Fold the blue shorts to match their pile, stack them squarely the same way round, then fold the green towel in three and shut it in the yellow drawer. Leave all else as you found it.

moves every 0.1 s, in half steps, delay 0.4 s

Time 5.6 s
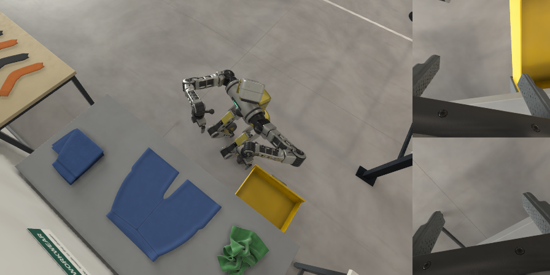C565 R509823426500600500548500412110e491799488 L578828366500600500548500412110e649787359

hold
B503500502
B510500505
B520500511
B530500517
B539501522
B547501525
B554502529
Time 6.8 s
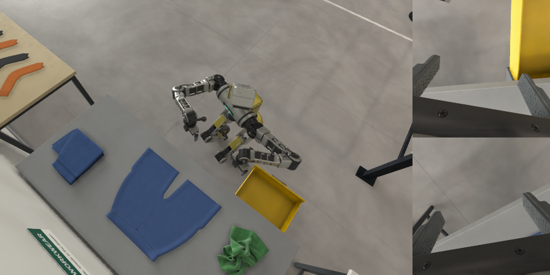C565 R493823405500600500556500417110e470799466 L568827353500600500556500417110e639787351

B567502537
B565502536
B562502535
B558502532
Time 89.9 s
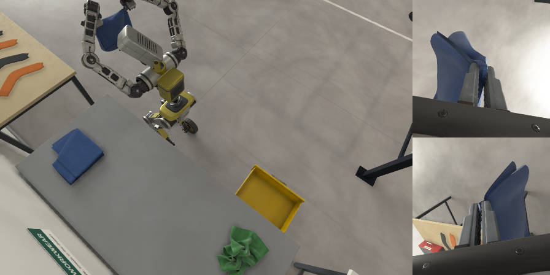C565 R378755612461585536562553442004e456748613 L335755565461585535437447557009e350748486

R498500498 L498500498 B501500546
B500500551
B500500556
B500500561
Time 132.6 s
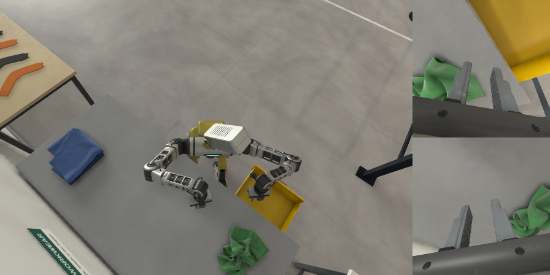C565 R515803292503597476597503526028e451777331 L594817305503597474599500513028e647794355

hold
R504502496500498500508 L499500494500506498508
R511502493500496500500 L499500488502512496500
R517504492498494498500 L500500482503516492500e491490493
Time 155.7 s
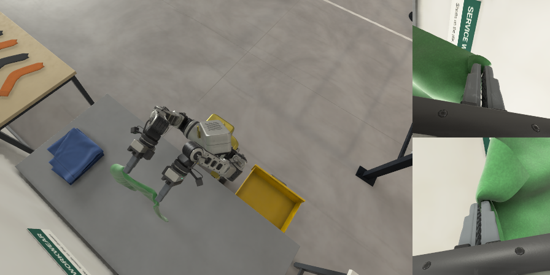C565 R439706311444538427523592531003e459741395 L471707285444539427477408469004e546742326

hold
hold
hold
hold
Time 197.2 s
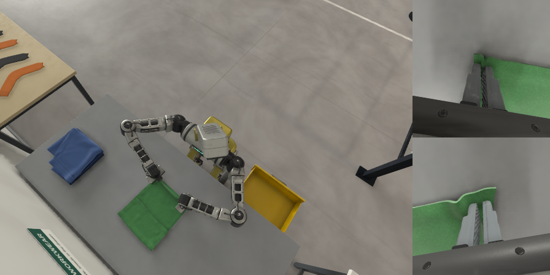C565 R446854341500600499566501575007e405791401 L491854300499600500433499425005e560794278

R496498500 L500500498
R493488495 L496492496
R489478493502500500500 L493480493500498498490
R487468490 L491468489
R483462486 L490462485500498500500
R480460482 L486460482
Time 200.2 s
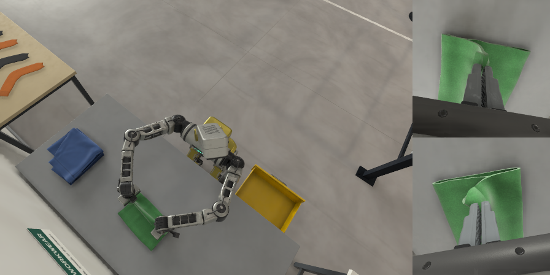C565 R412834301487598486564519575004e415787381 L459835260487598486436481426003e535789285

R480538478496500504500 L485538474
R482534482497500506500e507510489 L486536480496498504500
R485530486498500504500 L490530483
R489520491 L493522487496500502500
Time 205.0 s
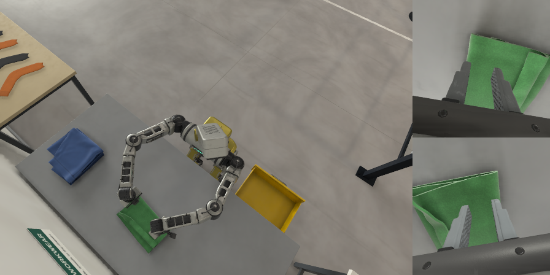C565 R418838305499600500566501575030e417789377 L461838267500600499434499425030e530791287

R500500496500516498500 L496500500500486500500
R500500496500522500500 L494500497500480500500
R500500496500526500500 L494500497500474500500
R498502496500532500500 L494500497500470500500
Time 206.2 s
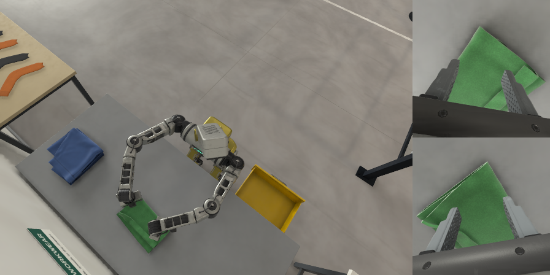C565 R418839303500600500595500531060e419789375 L458839266500600500478500402060e526792289

R498504496500534500500e504496496 L496502498500466500500
R500506496500534500500 L496504498500466500500
R500506496500536500500 L496506500500466500500
R500506498500536500500 L496506500500466500500
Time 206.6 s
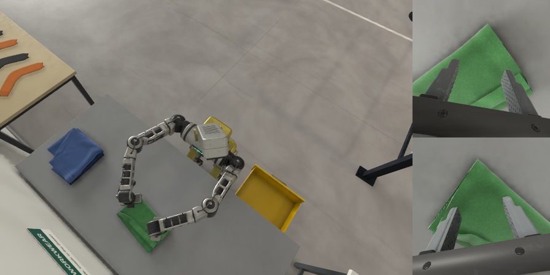C565 R418840302500600500600500507060e419789374 L457840265501600500501500400060e524791291

R498506498500536500500 L496506498500466500500
R498506498498536500500 L496506498500466500500
R500508498500536500500 L498508500500466500500
R500508498500536500500e502498498 L498508500500466500500
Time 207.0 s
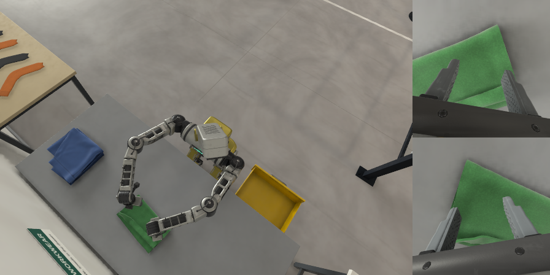C565 R418841301500600500597500476060e420789373 L456841265501600500530500405060e523792291

R500508498500534500500e504492498 L500508498500466502500
R500506498500534500500e502498500 L500508500500466500500
R500508498500534500500 L500508500500468500500
R500516500500526498500 L498516502500476500500
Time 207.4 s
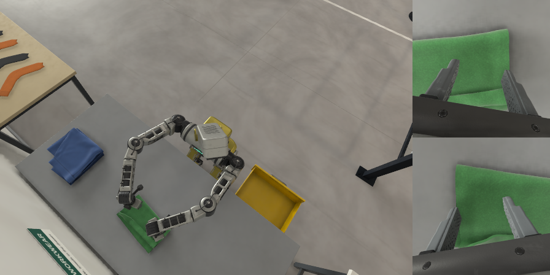C565 R418843301500600500588500453060e420789373 L456842265501600500551500414060e522793292

R500524500500518500500 L500524500500484500500
R500530500 L500530500500492500500
R500530500 L500530500
R500526500 L500526500
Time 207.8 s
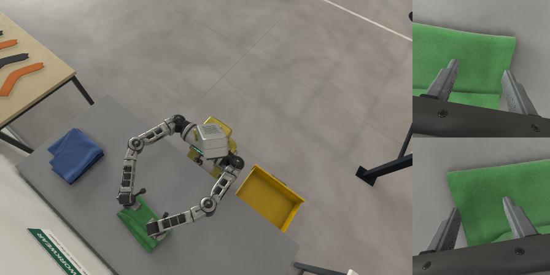C565 R418845301501600500574500433060e420790373 L456845265500600500571500429060e523794291

R500518500 L500518500
R500508500 L500510500
hold
hold
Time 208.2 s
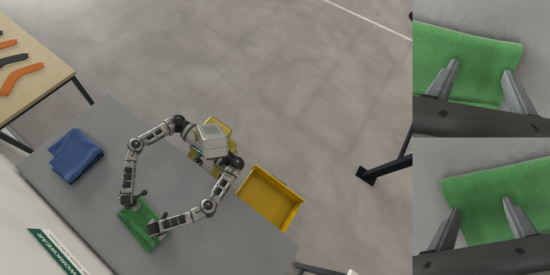C565 R418851301500600500572500431060e420793373 L456851265500600500572500431060e523797290

R500504500 L500504500
R500508500 L500508500
R500508500
hold
R500506500 L500506500
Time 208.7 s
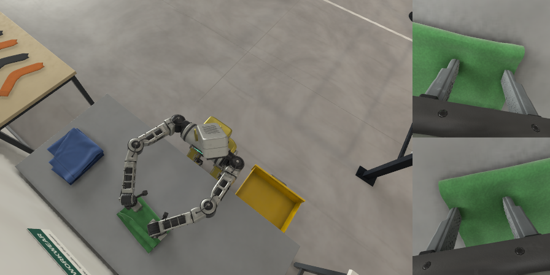C565 R418852301500600500572500431060e419793373 L456852265500600500572500431060e523798290

R500508500
hold
hold
L500508500
hold
L500506500
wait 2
R504508496500500498490 L494506503500500500490
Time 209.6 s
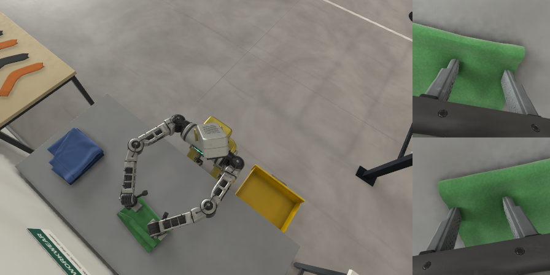C565 R418853301500600500572500431060e419794373 L456852265500600500572500431060e523798290

R509508491500500498490 L489506509500500500490
R512508487502500500490 L489506511500500498490
R516506486500500500490 L486506515502500500490
R514506487500500500490 L486506515502500500490
R514508487500500500490 L486506513500500500490
R509508493500500500490 L491506507500500500490
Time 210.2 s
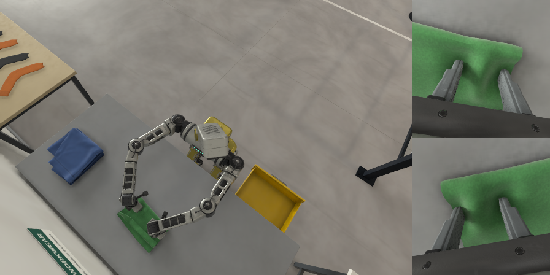C565 R419853299500600500572500431041e421794371 L454852266500600500572500431043e522798291

R504506496500500498490 L496506504500500500490
R502506498500500498490 L498506500502500500490
R502508498500498500490 L498506500502500500490
R500508500502498500492 L500510500500500498490
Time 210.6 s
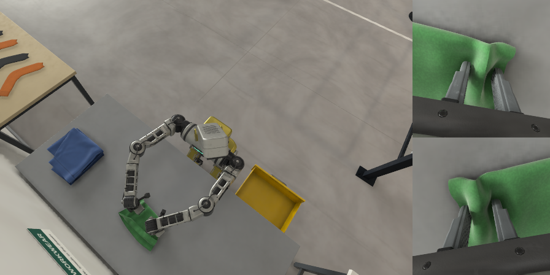C565 R422853297500600499572500431023e422794369 L452852269500600500572500431026e520798292

R500506500502500500492 L500510500500500498491
R500508500500500500493 L500510500500500498492
R500508500500500498493 L500510500500502500493
R500506500502500498493 L500512500500502500493
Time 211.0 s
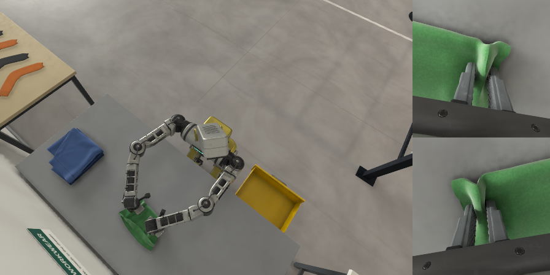C565 R422853297500600500572500431014e422794369 L452852269500600500573500431015e520798292

hold
hold
R500508498500500500500
hold
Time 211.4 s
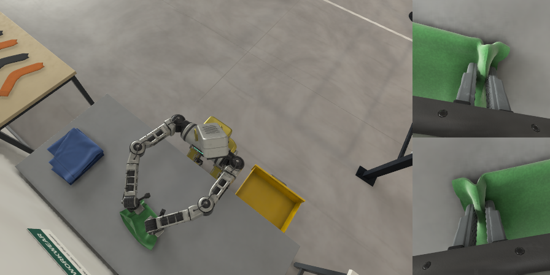C565 R422853297501600500572499431013e422794369 L452852269499600500572501431014e520798292

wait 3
R500498500 L500502498500500498500
R500488500500498502500 L500492498
R500476498498498504500 L500480500498500502500
R500464498496498504500 L502468500496498504500
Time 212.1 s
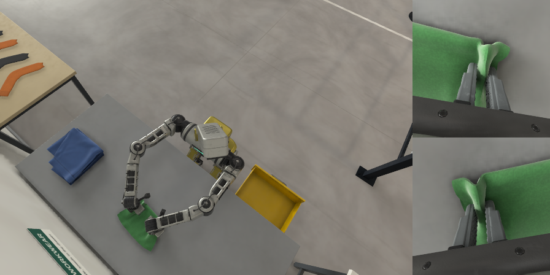C565 R422853297500600500572500431013e422795369 L452852269499600500572501431014e520798292

R500458500496498504500 L502460498496498504500
R500454502496500504500 L500456500496500504500
R502452502495500506500 L502454502494500503500
R502452502495498506500e503468510 L504454502494498503500
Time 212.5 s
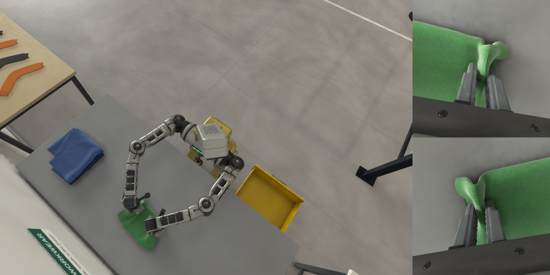C565 R422848296498600498573500432013e422792370 L452848269498600499573500432014e521796292

R504454504495496506500 L506454505496496504500e514468500
R505456507496496504500 L507456507496496504500
R507456509496496504500 L511456509494498503500
R511458511495496506500 L513460514494498503500
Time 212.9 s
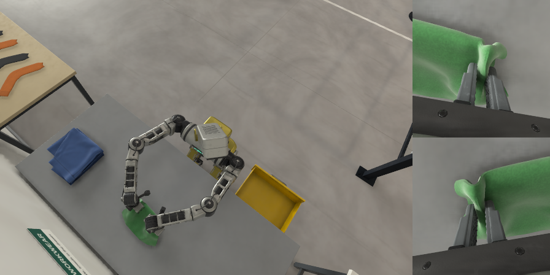C565 R422837297495600494573500432013e422786372 L452838269495600495573500432014e524791291

R515460514495498506500 L516460516496496504500
R516462516496498504500 L520464518496496504500
R518466518496496504500 L522466521496496504500
R520468520496496504500 L524468523496496504500
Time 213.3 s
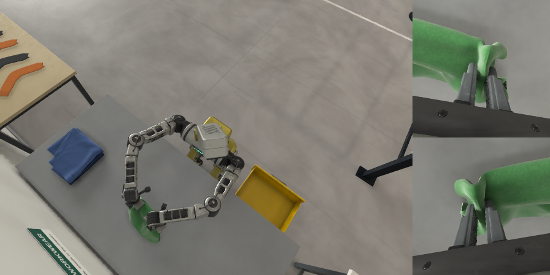C565 R424828299492599490575500434013e421781376 L454828271492599490575499434014e528785290

R522470523496496504500 L525470525496496504500
R524474523498496504500e497478524 L525472525496496504500
R524476523498496504500e499476522 L525474527496498502500
R523476525498498504500 L527476527496498502500
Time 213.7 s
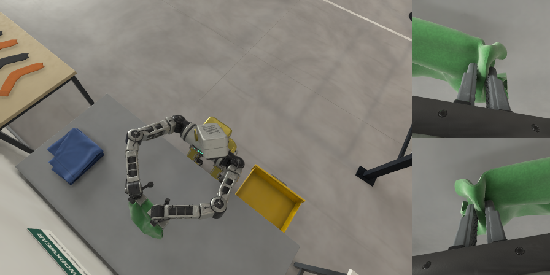C565 R428820303489598486577500436013e420776380 L459821276490599487577499436014e535780288

R525478525496498502500 L529478529498496502500e532480500
R525480525496496502500 L529480529498496504500
R523482525498496504500 L527482527496498502500
R522486521498498504500 L524484523498498502500
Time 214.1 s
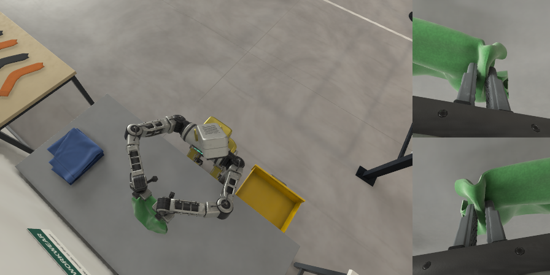C565 R433814308486598484578500437013e420772385 L464815282488598483578499437014e542777287

R516490516 L520488518498498502500
R511494513500498500500 L515492514
R507496507 L507496509
hold
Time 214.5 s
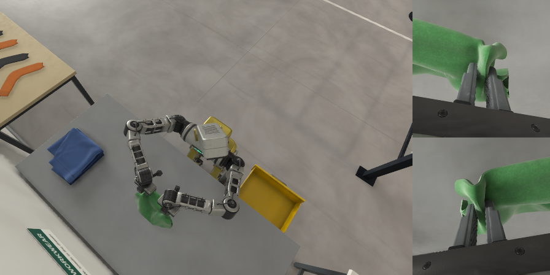C565 R438810313484597480579500439013e419769389 L470811288486597481579499439013e548773287

R500500500
hold
L500500500500498500500
hold
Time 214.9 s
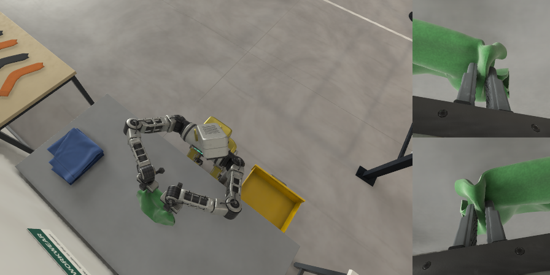C565 R440810315485597480579500439013e419769390 L472810290485597480579499439013e549773287

hold
hold
R500500500498498502500
hold
R500498500500500500500
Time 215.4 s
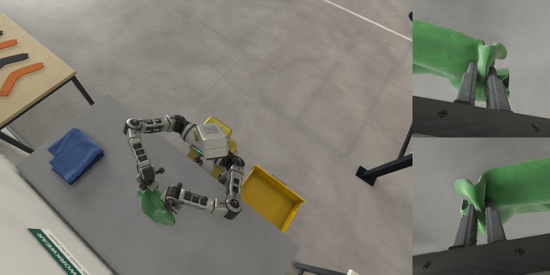C565 R440810315485597480579500439013e419769390 L472810290485597480579500439013e549773287

hold
hold
hold
hold
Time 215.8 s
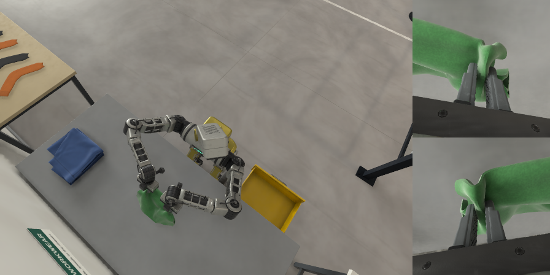C565 R440809315484597480580500439013e419769390 L472810290485597480579500439013e549773287

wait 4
B497500500
B491500500
B483500500
B476500500
B469500501
B462500501
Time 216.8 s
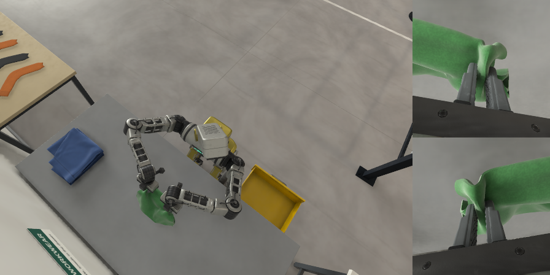C565 R440810315485597480579500439013e420769392 L473810290485597480579500439013e550773288

B456500500
B450500500
L500500500 B445500501
B441500501
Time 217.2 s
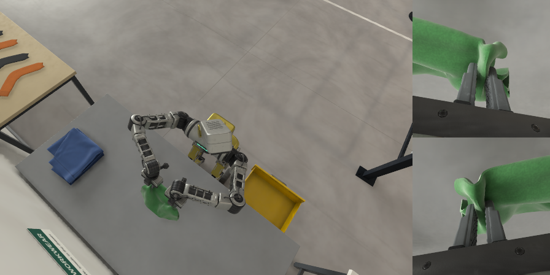C565 R448810324485597480580500439013e428769402 L480810299486597480580500439013e558773299

B438500501
B434500501
B431500501
B430500500
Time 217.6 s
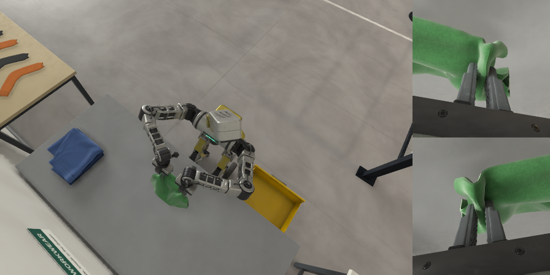C565 R462810342485597480580500440013e442769420 L494810317485597480580500439013e573773318

B430500500
B430500501
B430500501
B431500501
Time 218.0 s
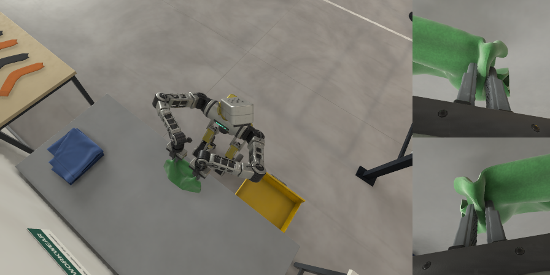C565 R480809365485597480580500440013e460769444 L512810341485597480580500440013e591773342

B434500501
B437500501
B441500501
B446500500
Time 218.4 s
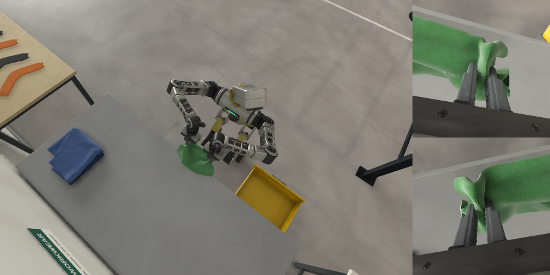C565 R499809390485597480580500440013e479769468 L531810365486597480580500440013e610773366

B451500500
B457500501
B463500501
B469500500
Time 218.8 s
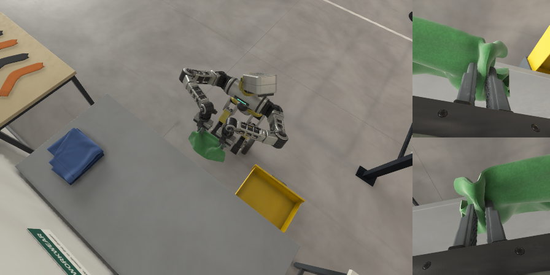C565 R517809414485597480580500440013e495769489 L549810389485597480580500440013e626773387

B476500500
B484500500
B491500500
B497500502
